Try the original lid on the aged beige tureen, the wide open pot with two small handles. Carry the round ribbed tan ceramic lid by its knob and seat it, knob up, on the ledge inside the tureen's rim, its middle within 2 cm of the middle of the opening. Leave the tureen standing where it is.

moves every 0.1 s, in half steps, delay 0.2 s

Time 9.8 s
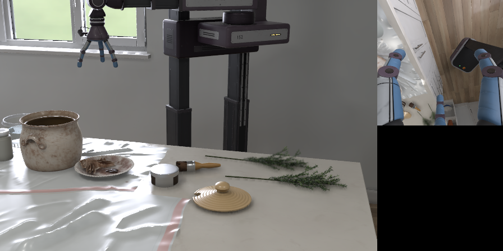C517 R410585743500600500587500550142t500418647i571541647m429541647e433523752

hold
R500504500
R500514500e500514500
R500528500e500528500
R500542500e500540500
R500556500e500550500
R500568500e500554500
R500568500e500554500
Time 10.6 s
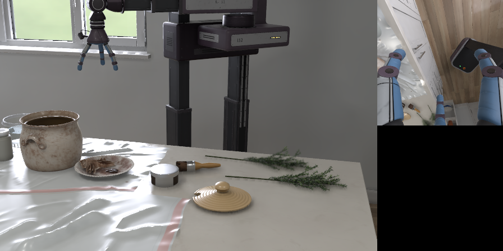C517 R410590743500600500587500550142t500418647i571541647m429541647e433530752

R500566500e500554500
R500568500e500554500
R500566500e500554500
R500566500e500554500
R500566500e500554500
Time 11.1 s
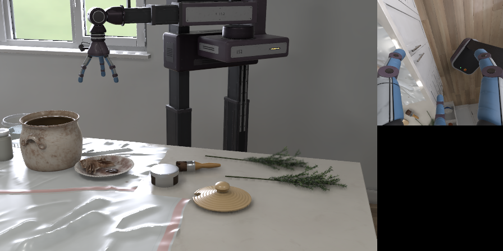C517 R410603743500600500587500550142t500418647i571541647m429541647e433542752

R500566500e500554500
R500566500e500554500
R502564499e500554500
R502558499e500554500
R500546500e500548500
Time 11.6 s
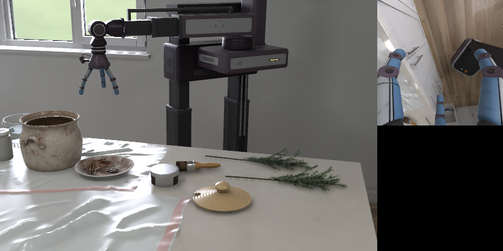C517 R410615743500600500587500550142t500418647i571541647m429541647e433555752

R500530500e500530500
hold
hold
hold
R509498486500496500500t500503500i497499500m503499500
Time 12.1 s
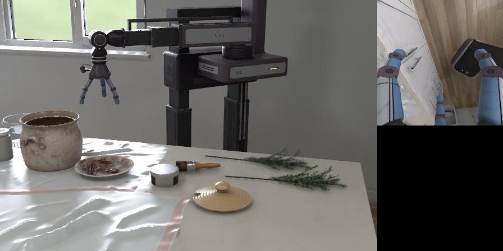C517 R410623743500600500587500550142t500418647i571541647m429541647e433561752

R520500467500492500500t500509500i493496500m507496500
R537500442500488500500t500512500i490494500m510494500
R548500424500484500500t500511500i491494500m509494500
R560500407500480500500t500508500i491495500m509495500
R564498396500478500500t500506500i491495500m509495500
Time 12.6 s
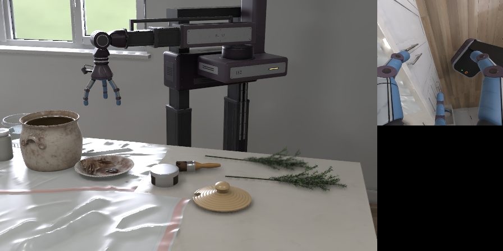C517 R416623734500600500583500556124t500430647i561535647m439535647e438561745

R568498391500476500500t500505500i491495500m509495500
R570500390499476498500t500505500i491495500m509495500
R570500390499476498500t500506500i491495500m509495500
R570500390499476498500t500507500i490494500m509494500
R570500390500476500500t500508500i490494500m510494500
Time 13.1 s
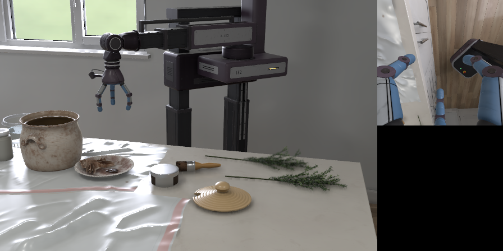C517 R431623710500600501572500570099t500439647i548528647m452528647e451561724

R570500390498476501500t500508500i496498500m504498500
R568500391497478500500t500508500i496498500m504498500
R568500391499478498500t500508500i497498500m503498500
R568500391499478498500t500504500
R570500390500478500500t500508499i488493498m512493498
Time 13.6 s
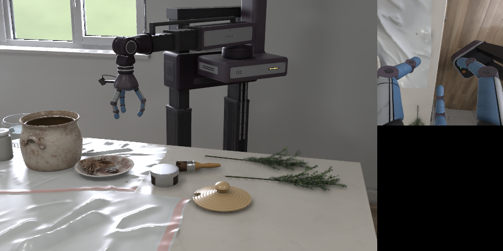C517 R446622685500600500558500582078t500451647i540523647m460523647e463561703

R570500390500478500500t500502500i499500500m501500500
R570500390499478498500t500507499i493496498m508496498
R570500390499480498500t500501500i505503500m495503500
R570500390499480498500i504502500
R570500390500482500500t500498500m495503501
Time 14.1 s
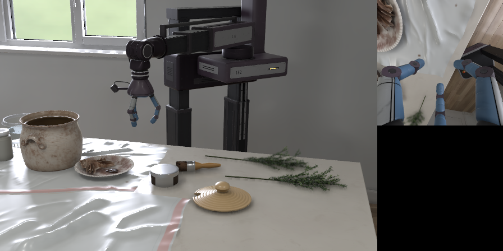C517 R462622660500600501543500590062t500458646i533519646m467519646e476561680

R570500390500482500500
R568500391499482498500
R568500391499482498500
R568500391497482500500
R571500391498484501500
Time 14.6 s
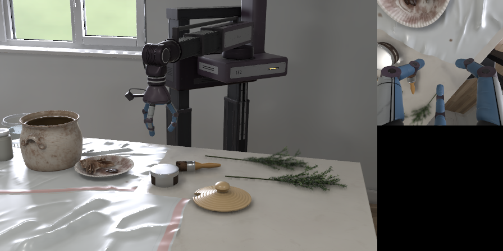C517 R477622635500600501529499596071t500456646i537522646m462522647e488561657

R571500391500484500500
R570500390500486500500
R568500388499486498500
R570500390499486498500
R570500390499486498500
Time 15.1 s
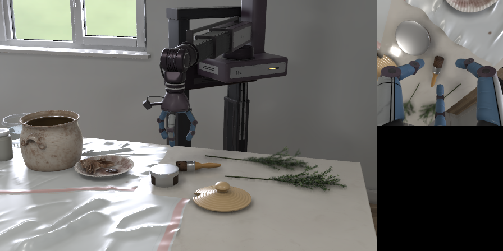C517 R493622610500600500517500598071t500456646i537522646m462522647e501561633

R568500391500486500500
R568500391500488500500
R571500391500488500500
R568500394499488498500
R566500398499488498500
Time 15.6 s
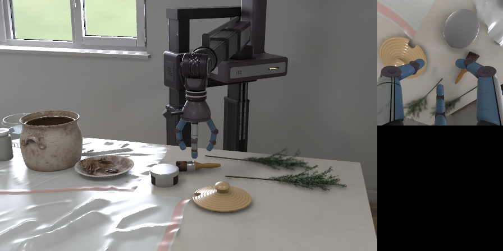C517 R508622585500600501507499600071t500456646i537522646m462522647e514561609

R558500408499490498500
R549500423498494501500
R537500439498496501500
R527500457500496500500
R515500476
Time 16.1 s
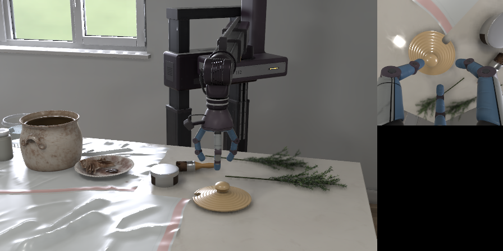C517 R521622565500600500500500600071t500456646i537522646m462522647e525561590

hold
R502500499
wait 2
R500506500
R500518500e500518500
R500536500e500534500
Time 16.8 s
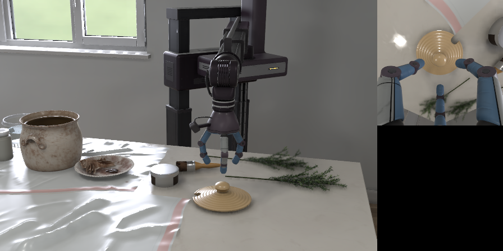C517 R522623562500600500499500600071t500456646i537522646m462522647e526561587

R500552500e500548500
R500562500e500554500
R500566500e500554500
R500564500e500554500
R500556500e500554500
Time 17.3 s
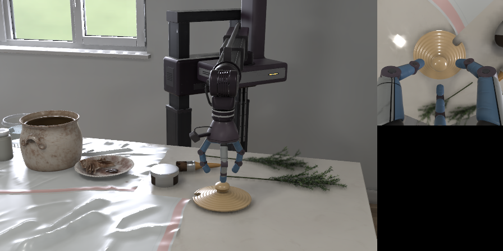C517 R522632562500600500499500600071t500456646i537522646m462522647e526571587

R500540500e500540500
hold
hold
hold
R502498499t500503500i497498500m503498500
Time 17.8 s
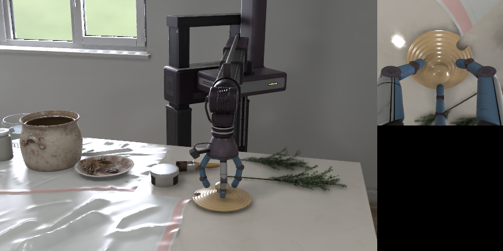C517 R522640562500600500499500600071t500456646i537522646m462522647e526579587

R503500498t500504500i495497500m505497499
Rt500515497i481489495m519489495
Rt500503500i497498500m503498500
R502500499t500506501i496498501m504498501
Rt500506501i497499502m503498502
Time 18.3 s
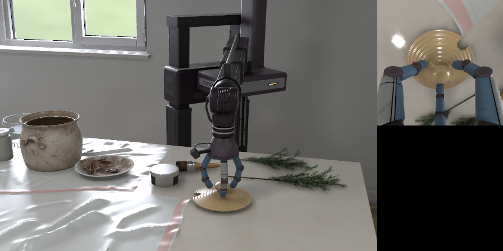C517 R523640562500600500499500600046t500466645i526515644m474515644e526579586

Rt500511501i491495501m509495501
Rt500512500i490494500m510494500
Rt500506499i495497498m505497498
Rt500512494i483490491m518490491
Rt500522487i470483480m530483480
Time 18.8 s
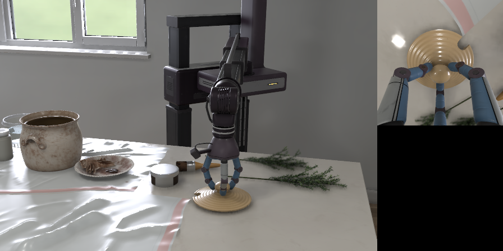C517 R523640562500600500499500600037t500474647i523513647m476514648e526579586

Rt500528483i464480473m536479473
hold
Ri465480474m536479474
hold
Rt500526485
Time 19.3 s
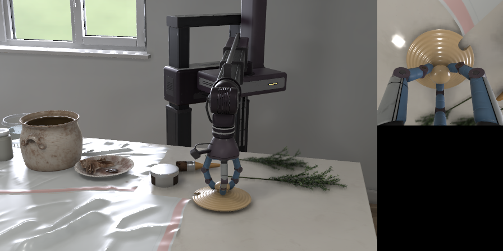C517 R523640562500600500499500600034t500476645i522513645m477513646e526579586

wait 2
R500492500e500494503
R500482500e500482503
R500468500e500468503
R501454502e500458503
R501440502e500450503
R501430502e500446503
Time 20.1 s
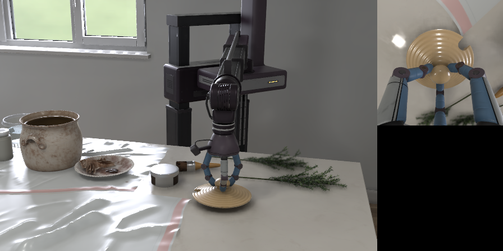C517 R523636562500600500499500600034t500476645i522513645m477513646e526574586

R500430500e500446503
R500428500e500446503
R500430500e500446503
R498430501m537480473e500446503
R500428503e500446503
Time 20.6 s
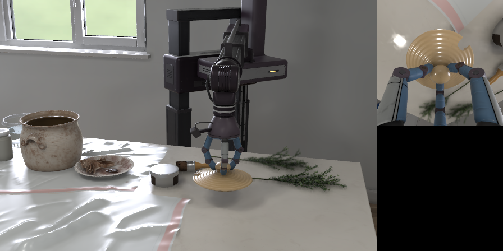C517 R523623562500600500499500600034t500476645i522513645m477513646e526562586

R501430502e500446503
R501430502e501446502
R500430500e501446502
R500430500e500446500
R500430500e500446500
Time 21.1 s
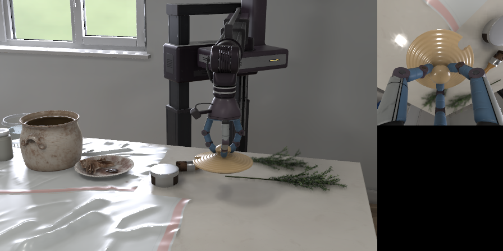C517 R523611562500600500499500600034t500476645i522513645m478513646e526549586

R500432500e501446502
R500434500e501446502
R500442500e501446502
R501454502e500456503
R501472502
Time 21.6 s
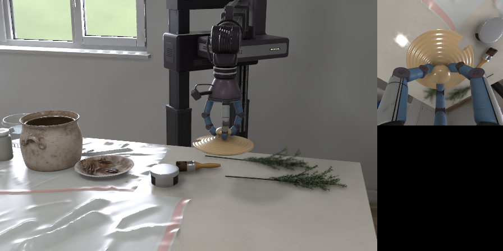C517 R523598562500600500499500600034t500476645i522513645m478513646e526537586

hold
R500498500
hold
hold
R497498502
R483498510500502500500
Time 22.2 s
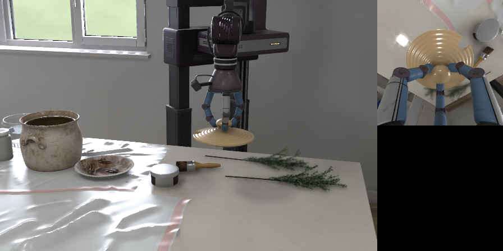C517 R523595562500600500499500600034t500476645i522513645m478513646e526533586

R464498519500504500500
R441498532500508500500
R420498543500510500500
R403498554500512500500
R392498559500514500500
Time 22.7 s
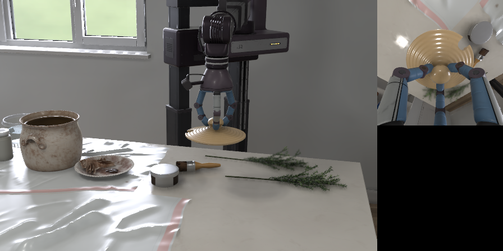C517 R514595566500600500503500600034t500476645i522513645m478513646e518533591

R386498561500516500500
R384498562500516500500t500526486i464481474
R386498561500516500500
R386498561498516501500
R386498561500516503500
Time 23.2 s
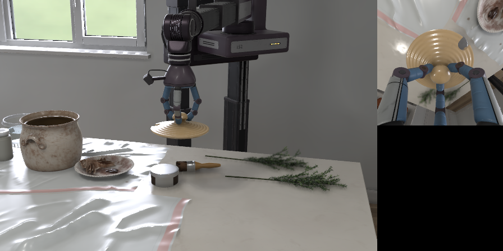C517 R488595580501600500515500599034t500476645i521513645m478513646e496533604

R384500562501516502500
R384500562500516500500
R384500562500516500500
R384498562500516500500
R387498563501516502500
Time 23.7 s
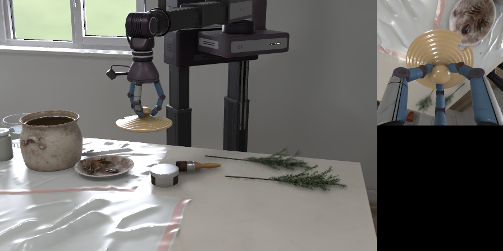C517 R462595594500600500527500596034t500476645i521513645m478513646e473533617

R386498561501516502500
R386500561500518500500
R384500562500518500500
R384500562500516500500
R386500561500516500500
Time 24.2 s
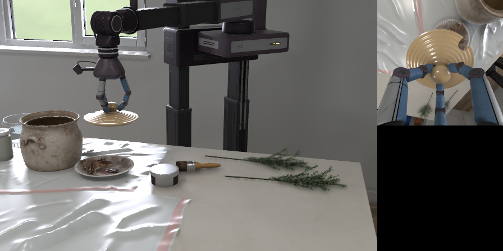C517 R436595608500600500540500592034t500476645i521513645m478513646e449533629

R386500561500516500500
R386500561501516502500
R384498562501516502500
R389498562500516500500
R392498559500516500500
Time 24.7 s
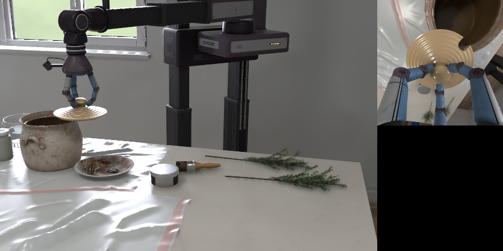C517 R410595622500600500551500586034t500476645i521513645m478513646e426533641

R404500552500512500500t500525487m537481473
R420500543501510502500
R440500533500508503500
R458498524498506501500
R475498516500504500500
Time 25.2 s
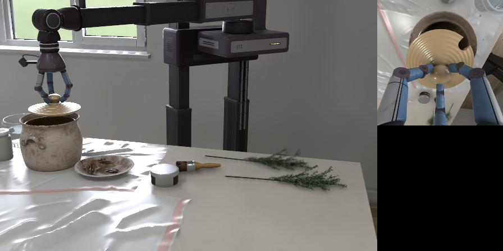C517 R389595633500600500559500581034t500476645i521513645m478513646e407533651

hold
hold
R502498499
hold
hold
R503498498
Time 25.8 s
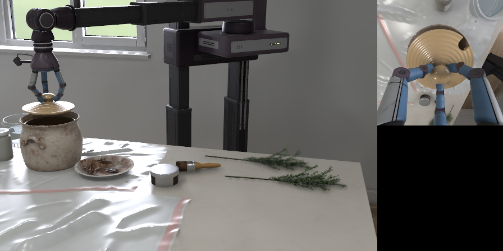C517 R386595635500600500560500580034t500476645i521513645m478513646e404533652

R504498495
R504498495
hold
hold
hold
hold
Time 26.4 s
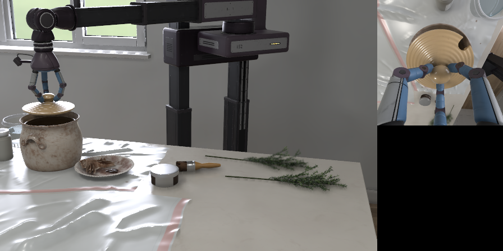C517 R387595634500600500560500580034t500476645i521513645m478513646e405533652

hold
R503500500
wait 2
R501498502
hold
Rm538481472
R501500502
R500510500e500512503
R500526500e498528501
R500542500e498542501
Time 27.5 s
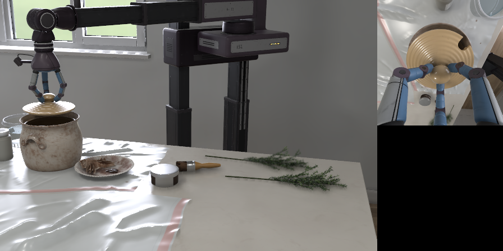C517 R387595634500600500560500580034t500476645i522513645m478514646e405534652

R501550502e501550502
R501546502e501550502
R501530502e501534502
Re500516500
hold
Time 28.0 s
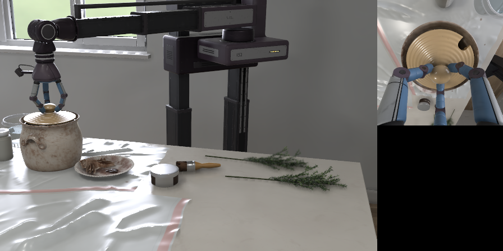C517 R387605635500600500560500580034t500476645i522513645m478514646e405543652

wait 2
R500500500
R500502500
R502506499e500508500
R502508499e500510500
R502508499e501512502
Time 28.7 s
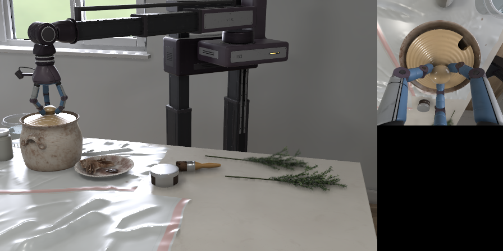C517 R387606635500600500560500580034t500476645i522513645m478514646e405544652

R501506502e500510503
R501506502e500508503
Re500508503
hold
R500496500
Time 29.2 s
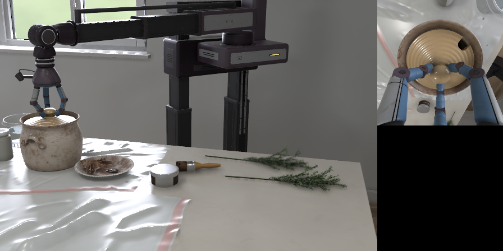C517 R387607634500600500560500580034t500476645i522513645m478513645e405546652

hold
hold
hold
hold
R501502502t500520490i469484480m531484480
Rt500508497i487493495m513493495
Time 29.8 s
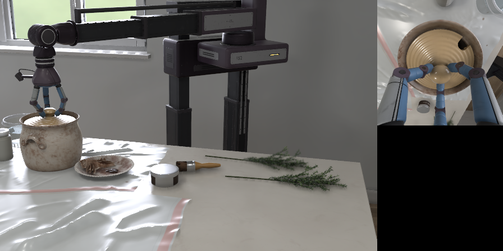C517 R387607634500600500560500580034t500476645i522513645m478514645e405545652

Rt500499500i500500501m500500501
Rt500499500i501501500m499501500
Rt500499500i501501500m499502500
Rt500499499i501501499m499502499
Rt500496500i504503500m496503500
Rt500488500i510506500m491505500
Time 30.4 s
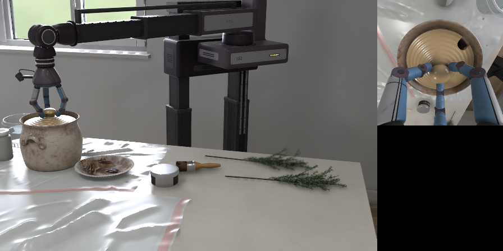C517 R387607635500600500560500580040t500473645i524514646m476515646e405546652

Rt500489501
hold
Rt500498501
hold
hold
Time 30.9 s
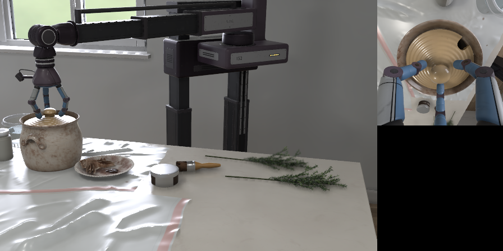C517 R387607635500600500560500580062t500461647i534520646m467520646e405546652

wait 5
R499496498
R499486498e499486498
R500468500e500470500
R502450499e500456500
R502436499e500448500
R502432499e500446500
R500434500e500446500
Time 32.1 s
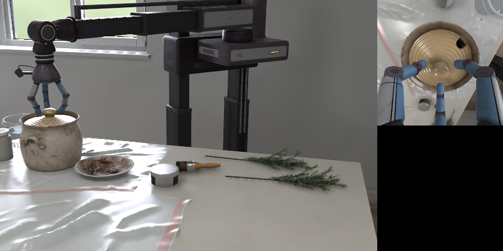C517 R387601634500600500560500580062t500461647i534520646m467520646e405539652

R500432500e500446500
R500434500e500446500
R500440500e500446500
R500454500e500456500
hold
